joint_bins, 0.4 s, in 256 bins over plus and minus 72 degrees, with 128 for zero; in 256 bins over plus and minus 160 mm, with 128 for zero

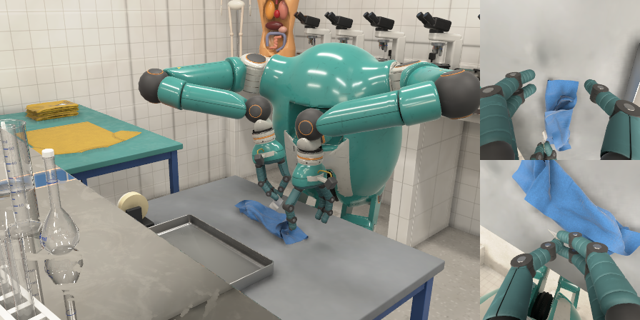R joints 99 56 -83 141 -106 67 7, 289 -45 74, -2 26 -97, 20 -94 -26, 0, tips 0 -4 146, 12 4 148, -12 2 146. L joints 109 54 -91 120 -92 73 61, 399 88 71, 0 0 -100, 87 -48 0, 70, tips 0 44 146, 12 -43 146, -12 -43 147. Torso joints 417. Base. Camera 1352 458 556, -82 -48 -31, -50 86 -1

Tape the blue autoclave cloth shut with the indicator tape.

128 129 128 128 127 129 127 1 128 128 128 128 128 128 128 128 128 128 128 128 128 128 128 128 142 128 128 128 128 128 128 128 128 128 128 128 128 128
